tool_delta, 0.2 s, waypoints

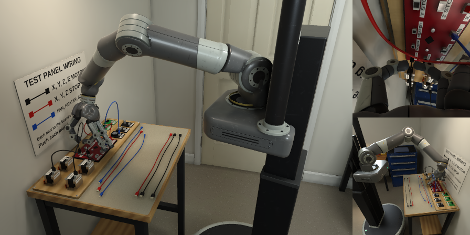R -411 629 1012, -21 93 -28, 95 14 -27, 9, tips 0 -17 158, 30 123 158, 0 15 160, -30 125 157. Base. Camera 694, 0 45 89, 100 1 0

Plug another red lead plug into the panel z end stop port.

R496500471517501494499t500500499i500502499m500499500r500500500
